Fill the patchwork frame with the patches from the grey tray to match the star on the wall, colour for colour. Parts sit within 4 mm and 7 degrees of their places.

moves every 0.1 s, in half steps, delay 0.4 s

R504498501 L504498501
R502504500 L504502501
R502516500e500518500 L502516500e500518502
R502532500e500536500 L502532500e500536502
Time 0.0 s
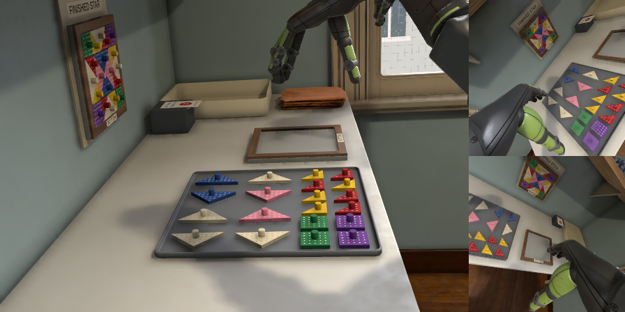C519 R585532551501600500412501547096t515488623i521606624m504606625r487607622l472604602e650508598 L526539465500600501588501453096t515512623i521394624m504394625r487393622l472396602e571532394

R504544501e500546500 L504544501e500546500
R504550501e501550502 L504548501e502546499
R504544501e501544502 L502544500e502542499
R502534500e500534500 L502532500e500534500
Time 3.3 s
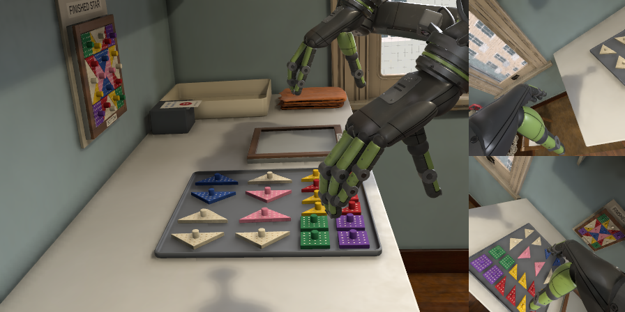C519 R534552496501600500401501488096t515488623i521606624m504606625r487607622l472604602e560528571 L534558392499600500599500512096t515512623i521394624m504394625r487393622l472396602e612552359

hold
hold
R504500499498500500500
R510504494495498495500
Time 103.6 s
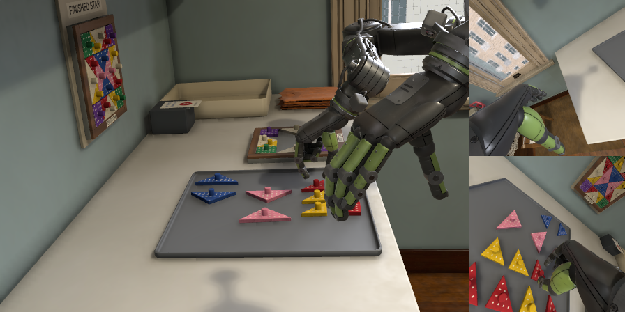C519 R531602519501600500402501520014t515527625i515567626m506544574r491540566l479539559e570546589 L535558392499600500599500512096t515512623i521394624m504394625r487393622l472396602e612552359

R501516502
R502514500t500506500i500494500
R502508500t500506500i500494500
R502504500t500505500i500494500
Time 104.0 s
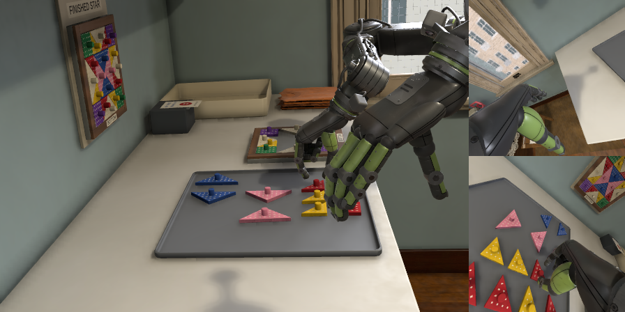C519 R531602519501600500402501520013t515527625i515567626m506544574r491540566l479539559e570546589 L535558392499600500599500512096t515512623i521394624m504394625r487393622l472396602e612552359

Rt500506500i501494500
Rt501504499i501496499
Rt501507497i501492497m500500497r499500497l500500498
Rt501507497
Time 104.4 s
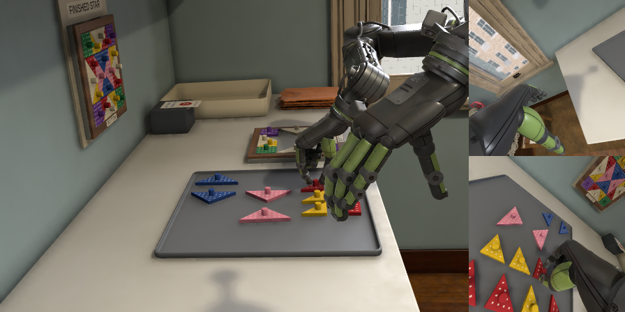C519 R531605520501600501402501520002t515535625i515560626m506544574r491540566l479539559e570548589 L535558392499600500599500512096t515512623i521394624m504394625r487393622l472396602e612552359

R500496500t501510497i502490497m500500497r500500497l500500497
R502488500m500500497r500500497
R501478502i501491498m500500497l500500498
R500468508500496500500m500500497r500500497l500501498
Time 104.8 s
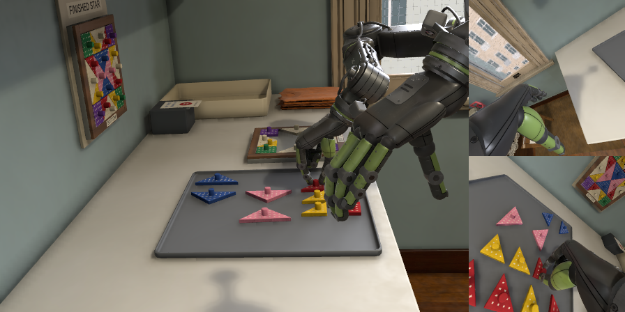C519 R531605520501600500402501520001t515535625i516558626m506544573r490540564l479539558e570548589 L535558392499600500599501512096t515512623i521394624m504394625r487393622l472396602e612552359

R498458518500490500500e517472523
R494452540500480500500m500500497r500501498l500501498
R490452566500468500500
R484466593498452500500
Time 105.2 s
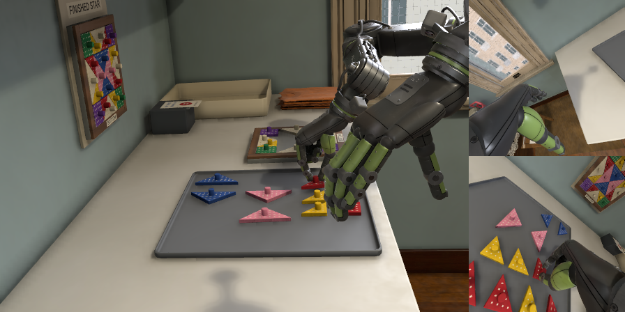C519 R531602520501600501402501519000t515536625i516558626m506544569r490540561l478540555e571546590 L535558392499600500599500512096t515512623i521394624m504394625r487393622l472396602e612552359

R480482608498442500500r500501499
R479488610500442502500
R479492604500446502500
R480494600500448500500
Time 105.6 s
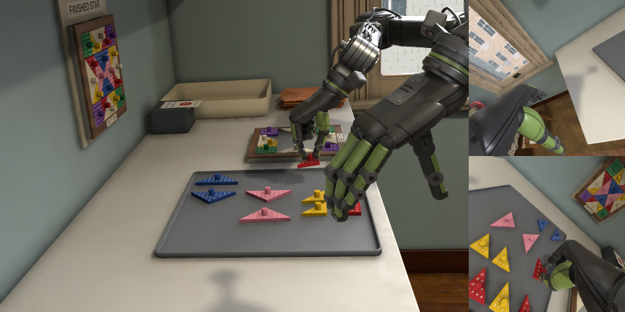C519 R528593533502600500400502495000t515536625i516558626m506544566r490541559l478541553e586541604 L535558392499600500599501512096t515512623i521394624m504394625r487393622l472396602e612552359

R481496596502448500500
R481500594501448502500
R483502597500446502500
R482502601500446500500
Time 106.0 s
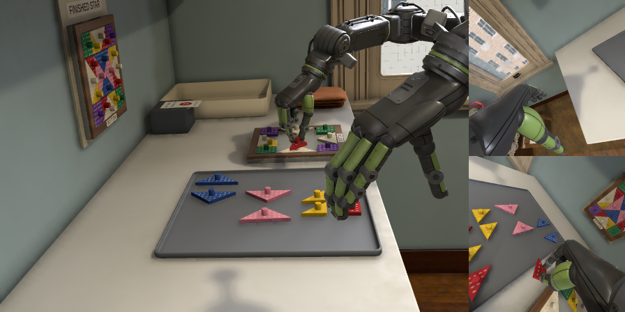C519 R524591554501600500409501459000t515536625i516558626m506544566r490542558l478541553e601541612 L535558392499600500599501512096t515512623i521394624m504394625r487393622l472396602e612552359

R482504599502446500500e460500486
R481506596502446500500e444500478
R483510588500450500500e431502469
R485516579500456502500
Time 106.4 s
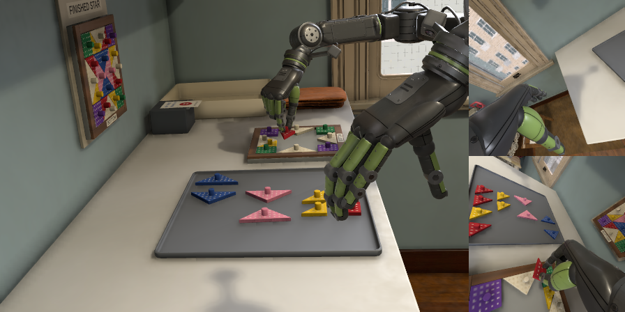C519 R519591575501600500431500428000t515536625i516558626m506544566r490542558l478541553e606541614 L535558392499600500599501512096t515512623i521394624m504394625r487393622l472396602e612552359

R489524561501466502500
R494534540502478500500
R497528520502488500500
R500514508
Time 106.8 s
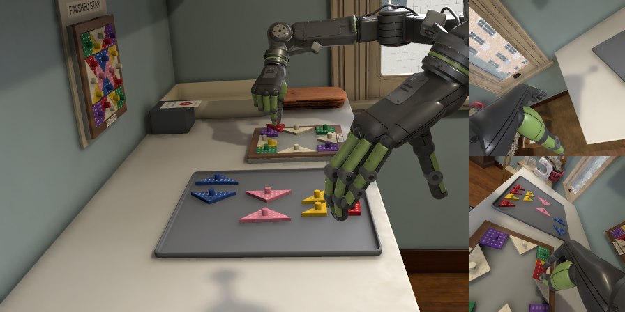C519 R515594598501600499467499406000t515536625i516558626m506544566r490542558l478541553e591542607 L535558392499600500599501512096t515512623i521394624m504394625r487393622l472396602e612552359

hold
hold
hold
hold
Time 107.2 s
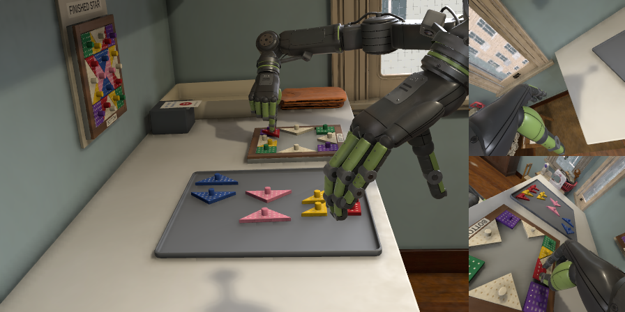C519 R514600603501600499478499403000t515536625i516558626m506544566r490542558l478541553e584545602 L535558392499600500599500512096t515512623i521394624m504394625r487393622l472396602e612552359

hold
R503496497
hold
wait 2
R500494498
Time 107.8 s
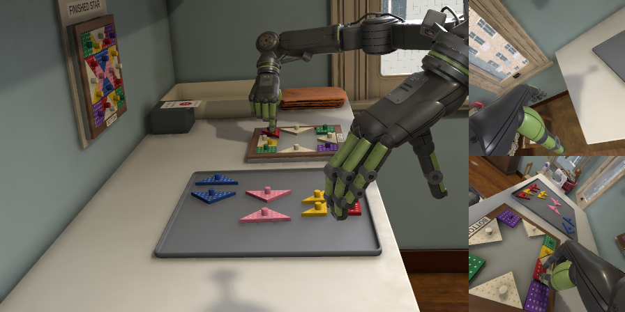C519 R514600603501600500478500403000t515536625i516558626m506544566r490542558l478541553e583545602 L535558392499600500599500512096t515512623i521394624m504394625r487393622l472396602e612552359

R502492499
R506492501496500509500
R507494504489502518500
R507500504489502518500
R504502501493502513500
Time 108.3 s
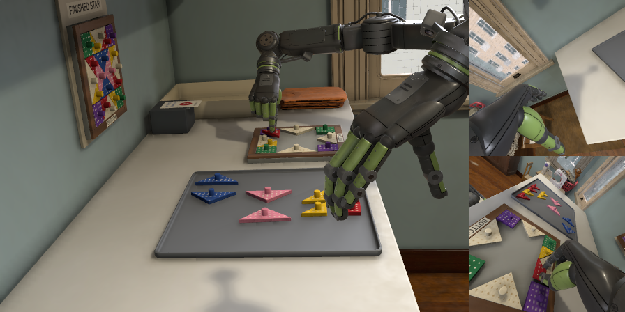C519 R514600603500600500478500403000t515536625i516558626m506544566r490542558l478541553e584545602 L535558392499600500599500512096t515512623i521394624m504394625r487393622l472396602e612552359

hold
R502498499500500502500t501508498i502490497
hold
hold
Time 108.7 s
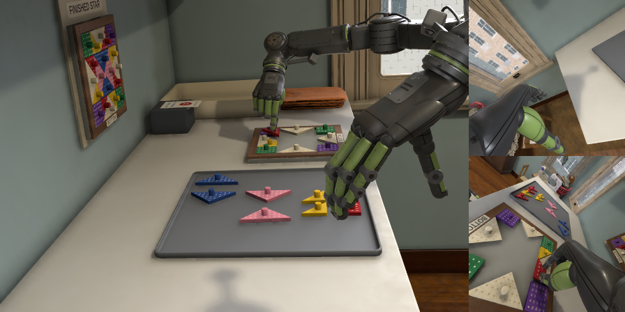C519 R514600604490599494477491403000t515536625i516558626m506544566r490542558l478541553e589546606 L535558393499600500599501512096t515512623i521394624m504394625r487393622l472396602e612552359

hold
hold
R500500498500504500500
R500504498498508500500
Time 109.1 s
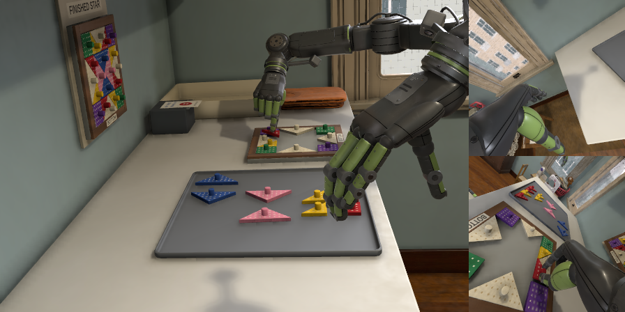C519 R514600604488599493477490403001t515535625i516558626m506544566r490542558l478541553e591546607 L535558392500600500599500512096t515512623i521394624m504394625r487393622l472396602e612552359

R500508498
R500510500
R495506503502500500500
R491502504
R494502501
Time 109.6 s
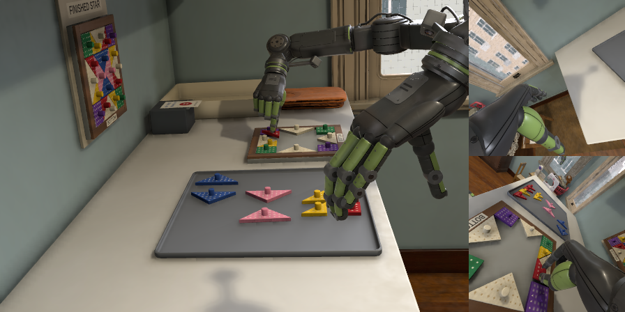C519 R514601603488599493474490404001t515535625i516558626m506544566r490542558l478541553e591546607 L535558392499600500599501512096t515512623i521394624m504394625r487393622l472396602e612552359

R500504500
R502502500
hold
hold
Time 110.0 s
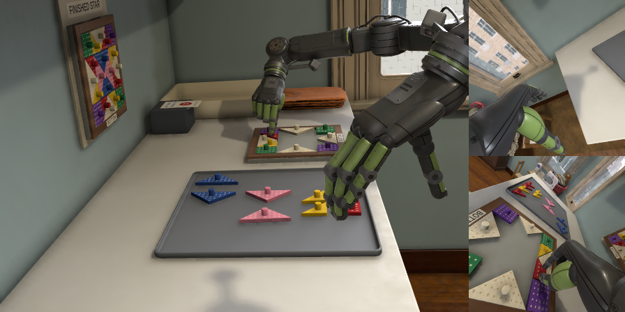C519 R512603604488599493473490404001t515535625i516558626m506544566r490542558l478541553e589547606 L535558392500600500599500512096t515512623i521394624m504394625r487393622l472396602e612552359

Rt501507499i500493498
Rt500502499i500498499
Rt500499500i500501500
R502502500t500496500i500503500
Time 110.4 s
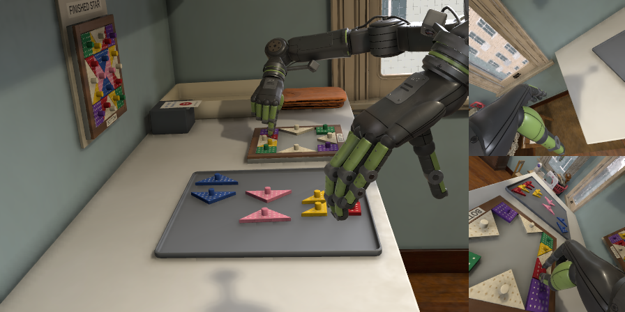C519 R512603604488599493474490404001t515535625i516558626m506544566r490542558l478541553e589548606 L535558392499600500599501512096t515512623i521394624m504394625r487393622l472396602e612552359

Rt500494500i500504500
Rt500488500i499510499m500500502r500499503l500500502
Rt500487500i499507499r500498503
Ri499504499m500498505r500499506l501498503
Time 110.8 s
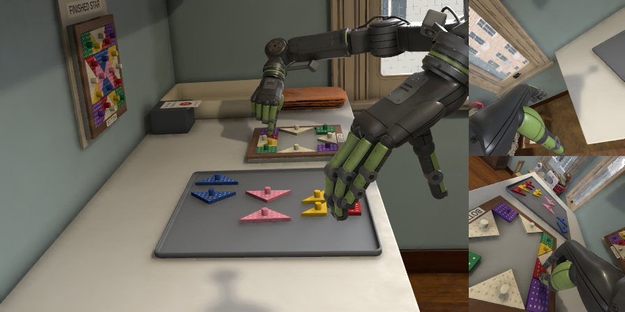C519 R512603604488599493474490404002t515535625i516560627m506544566r490542558l478541553e589548605 L535558392499600500599501512096t515512623i521394624m504394625r487393622l472396602e612552359

Rl501498503
Rt500491501i500499500m500499504l501499504
R505498503r500500502l500500503
R503490503t500491501
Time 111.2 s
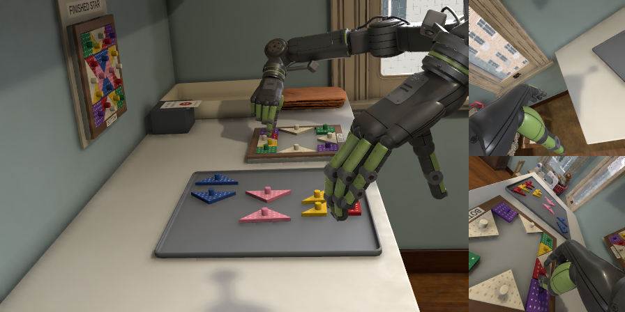C519 R512603604488599493474490404011t515529623i515568625m506543568r490540562l478540555e588548605 L535558392500600500599500512096t515512623i521394624m504394625r487393622l472396602e612552359

R503478503m500501502
R504468493t501500501
R509466482500502498500t500505500
R516472459500506498500t500506500m500501501
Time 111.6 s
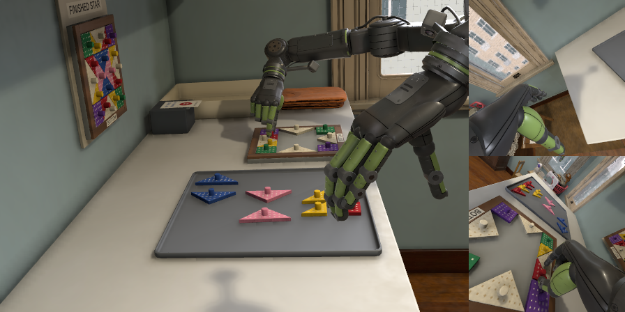C519 R513603604488599493474490404017t515523624i515567626m506542572r490540566l479539559e589547606 L535558392499600500599501512096t515512623i521394624m504394625r487393622l472396602e612552359

R526482436500510498500
R536486410501514496500
R545486392499516494500t500501500
R548488378499516494500
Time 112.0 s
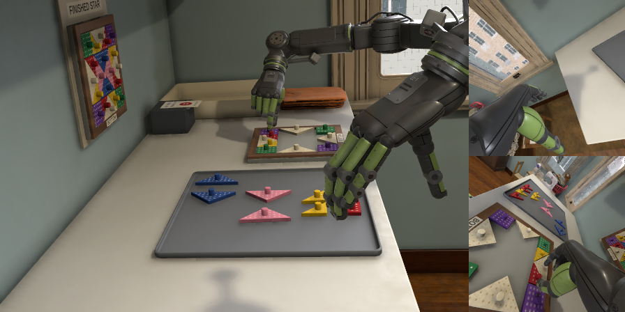C519 R514597600489599494471491405015t515524625i515567626m506543574r490540566l479539559e594545609 L535558392500600500599500512096t515512623i521394624m504394625r487393622l472396602e612552359

R549490376501518494500
R549492374501518496500
R549496374499518496500e503492503
R549500374499518494500e488496499
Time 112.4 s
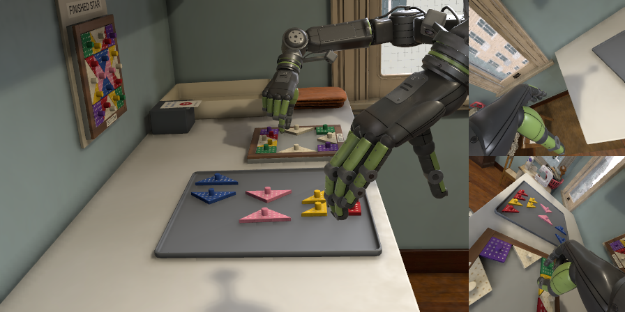C519 R523595578492600496460493408014t515526624i515567625m506544574r490540566l479539559e606543614 L535558392500600500599500512096t515512623i521394624m504394625r487393622l472396602e612552359

R549502376499518494500e473500493
R551508376499518494500e456502485
R548508380501518494500
R539512398501516494500
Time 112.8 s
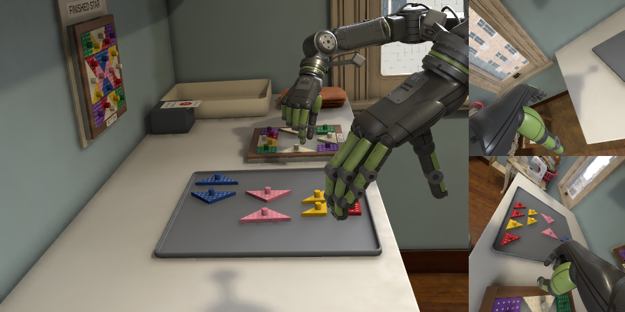C519 R533594551496600499448496415014t515527624i515567625m506544574r490540566l479539559e607542615 L535558392499600500599501512096t515512623i521394624m504394625r487393622l472396602e612552359

R531518421499512496500
R523524448499508498500
R513526470500506500500
R507518487
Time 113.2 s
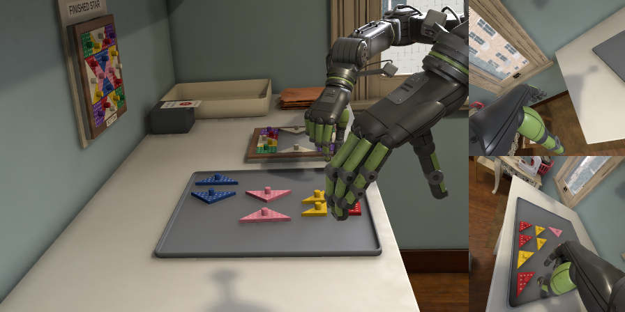C519 R543596528499600500439500421014t515527624i515567625m506544574r490540566l479539559e599542611 L535558392499600500599501512096t515512623i521394624m504394625r487393622l472396602e612552359

hold
hold
hold
hold
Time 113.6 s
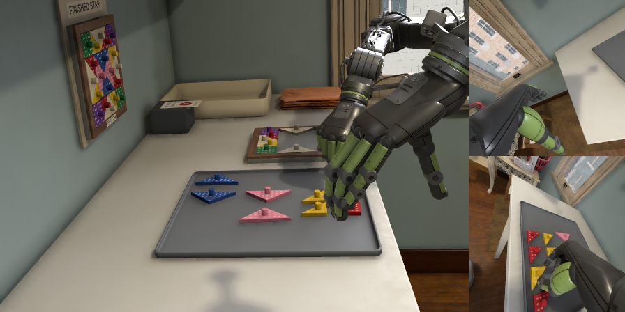C519 R546602517500600500434501425014t515527624i515567625m506544574r490540566l479539559e589545606 L535558392499600500599501512096t515512623i521394624m504394625r487393622l472396602e612552359

hold
R500498502
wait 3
R504508501t500505500i500495500
R504516501
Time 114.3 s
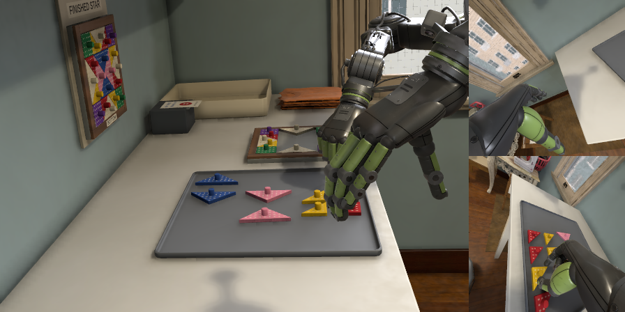C519 R546602517500600500434501425014t515527624i515567625m506544574r490540566l479539559e589545606 L535558392499600500599500512096t515512623i521394624m504394625r487393622l472396602e612552359

R502516500t500505500i500494500
R502510500t500505500i501494500
R502504500t500504500i501494500
R500500500500500500500t500505500i501494500
Rt500502499i500497499
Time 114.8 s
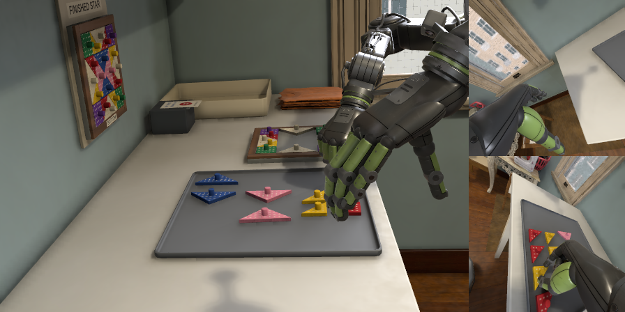C519 R547604517500600500434500425007t515531625i515563626m506544574r490540566l479539559e589546606 L535558392499600500599501512096t515512623i521394624m504394625r487393622l472396602e612552359

R501498502t500506498i501494498m500500498r500501499l500500499
R501496502t500507497i501494497m500500497r500500497l501500497
R502494500t500508498i501493498m500500497
R502488500m500500497r500500497l501500497
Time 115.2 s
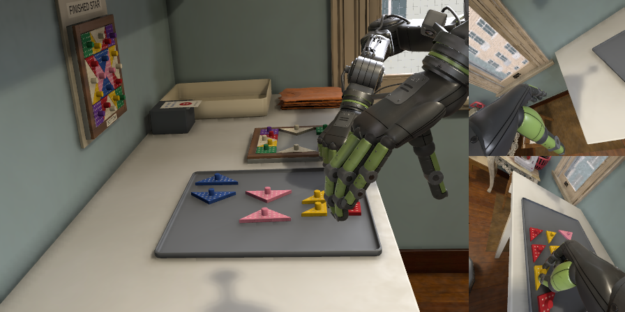C519 R547605517501600500434501425002t515534625i516558626m506544574r490540566l479539559e589547606 L535558392499600500599501512096t515512623i521394624m504394625r487393622l472396602e612552359

R502480500t501507498m500500497r500500497l500500498
R501468506500504500500m500500497r500500497l500500498
R498458516500508500500
R493454537500518500500m500500497r500501498l500501498
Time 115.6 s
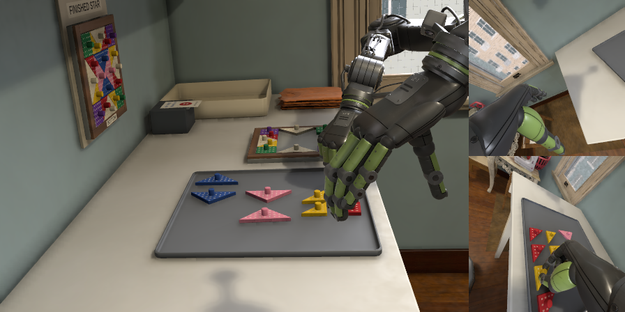C519 R547604518501600500434501425001t515535624i516558626m506544571r490540563l479539556e589546606 L535558392499600500599500512096t515512623i521394624m504394625r487393622l472396602e612552359

R485454560500528500500
R479466587500540500500
R475482605500548500500m500500499r499501499l500501499
R471488612500552500500
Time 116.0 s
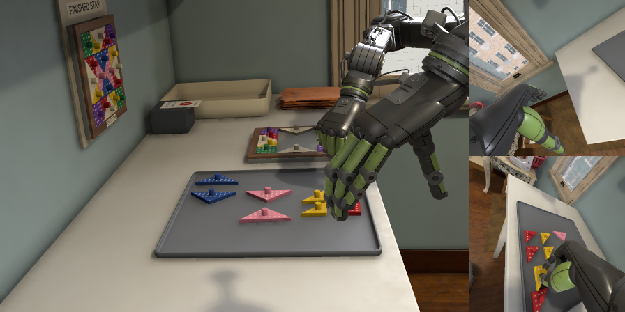C519 R545596522501600500429501430001t515535624i516558626m507544567r491540560l479539554e593543608 L535558392499600500599500512096t515512623i521394624m504394625r487393622l472396602e612552359

R470492614500554500500
R473494613500554500500
R473496611502554500500
R471498612502552500500
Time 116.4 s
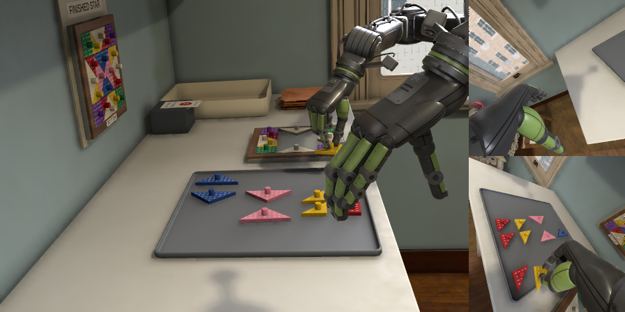C519 R540591543501600500409501458001t515535624i516557626m507544566r490541558l478541553e607542615 L535558392499600500599501512096t515512623i521394624m504394625r487393622l472396602e612552359

R471500612500552500500
R471502610500554500500
R471506610502554499500
R471506610502552500500
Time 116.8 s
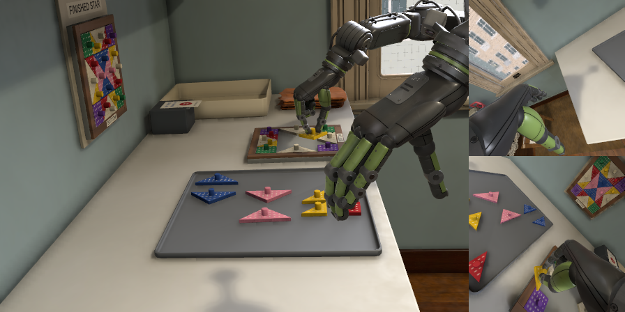C519 R534591565501600500400501493001t515535624i516557626m507544566r490541558l478541552e615541617 L535558392499600500599501512096t515512623i521394624m504394625r487393622l472396602e612552359

R472508606502552500500
R476516591502544500500
R482522568502532500500
R489530545500522500500
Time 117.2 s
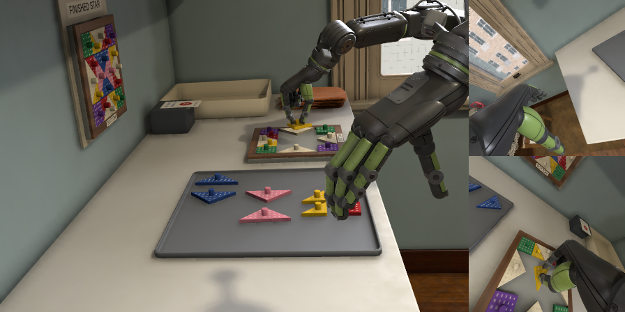C519 R527592593501600499407501538001t515535624i516557626m507544566r490541558l478541552e618541617 L535558392499600500599501512096t515512623i521394624m504394625r487393622l472396602e612552359

R494534525500514500500
R498522510
hold
hold
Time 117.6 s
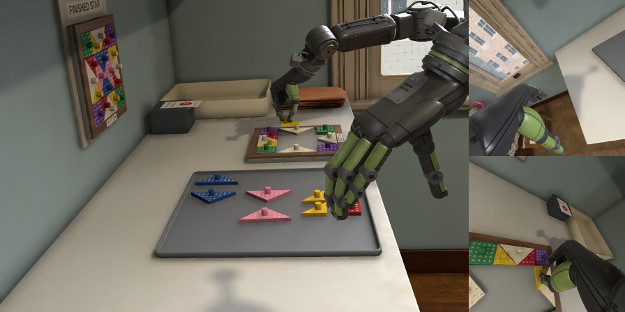C519 R523597609501600499421501561001t515535624i516557626m507544566r490541558l478541552e615541617 L535558392499600500599501512096t515512623i521394624m504394625r487393622l472396602e612552359

hold
hold
hold
R501496496
hold
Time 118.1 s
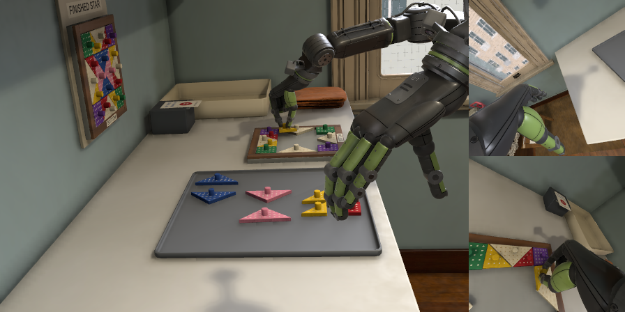C519 R522601610501600500422501563001t515535624i516557626m507544566r490541558l478541552e614542616 L535558392499600500599501512096t515512623i521394624m504394625r487393622l472396602e612552359

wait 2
R502500499500504500500
R500502498500508500500t502507499r500501500
R500506498502506500500
R502510500
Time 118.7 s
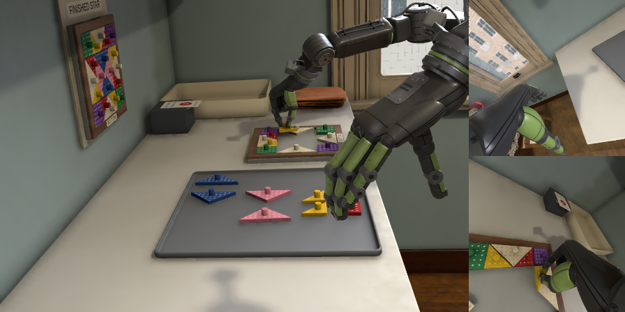C519 R522600610501600500422501563001t515535624i516557626m507544566r490541558l478541552e614542616 L535558392499600500599501512096t515512623i521394624m504394625r487393622l472396602e612552359

R501508506500502500500
R500504510
R499504506
R500504502
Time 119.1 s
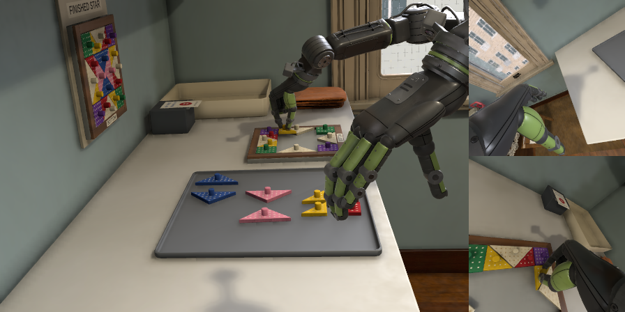C519 R522602610501600500425500566001t516535625i516557626m507544566r490542558l478541552e613542616 L535558392499600500599501512096t515512623i521394624m504394625r487393622l472396602e612552359

R502502500
Rt501505498i501495498l500500501
Rt501506498i501494498m500500501r500500501
Rt501505498i501495498r500499501
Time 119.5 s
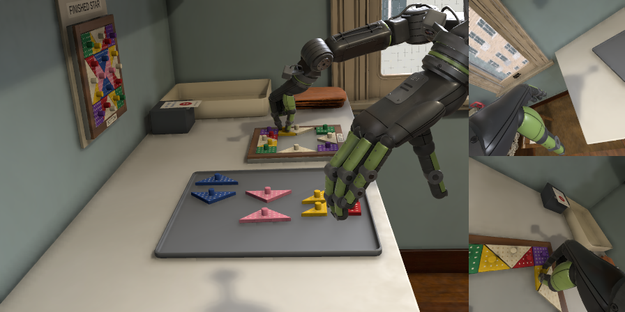C519 R522603611501600500425501567001t516534625i516557626m507544566r490542558l478541552e613542616 L535558392499600500599501512096t515512623i521394624m504394625r487393622l472396602e612552359

Rt500504499i500496499
Rt500501500i500499500r500500499
Rt500499500i500501500m500500499r500501499
Rt500497500i500503500
Rt500495500i499505500
Rt500492500i499510500m500499503r500500502l500500502
Rt500494500i499511500m500499505r500500503
Rt500496500i499509500m500500504r500498506l501498503
Rt499498500i499506500m500501504l501498503
